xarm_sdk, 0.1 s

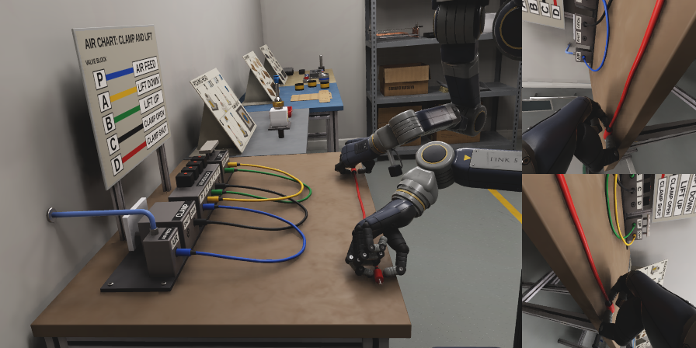R 341 -237 851, 4 -68 -74, 100 0 5, 9, tips 16 28 106, 18 61 108, 6 43 74, -10 40 66, -21 39 59. L 343 321 851, 4 67 -74, -100 1 -5, 8, tips 16 -29 106, 18 -59 108, 7 -44 74, -10 -41 66, -22 -39 59. Base. Camera 426 1006 1282, 14 -94 -32, -99 -11 -9
right.set_servo_cartesian([341.1, -237.3, 850.9, 175.8, 42.5, 87.0])
right.set_gripper_position(81)
right.move_thumb(15.8, 28.2, 106.1)
right.move_index(18.2, 61.4, 107.6)
right.move_middle(5.9, 43.5, 74.2)
right.move_ring(-9.9, 40.1, 65.9)
right.move_little(-21.1, 39.3, 59.4)
left.set_servo_cartesian([343.4, 320.5, 851.0, -175.8, 42.4, -87.5])
left.set_gripper_position(68)
left.move_thumb(16.2, -28.9, 105.9)
left.move_index(18.2, -59.4, 107.6)
left.move_middle(6.5, -43.6, 73.8)
left.move_ring(-9.6, -40.6, 65.5)
left.move_little(-21.5, -38.9, 59.2)
base.move(0.0, 0.0, 0.0)

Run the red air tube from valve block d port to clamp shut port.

right.set_servo_cartesian([340.4, -237.4, 848.0, 176.2, 42.6, 87.2])
right.set_gripper_position(30)
right.move_thumb(16.8, 32.2, 106.1)
right.move_index(18.2, 56.4, 107.6)
right.move_middle(5.8, 43.6, 74.4)
right.move_ring(-10.0, 39.8, 66.1)
right.move_little(-20.8, 39.3, 59.5)
left.set_servo_cartesian([343.1, 320.7, 848.9, -176.1, 42.4, -87.7])
left.set_gripper_position(15)
left.move_thumb(17.9, -32.1, 105.9)
left.move_index(18.2, -54.4, 107.6)
left.move_middle(6.5, -43.5, 73.3)
left.move_ring(-9.7, -40.6, 65.2)
left.move_little(-20.8, -39.6, 59.3)
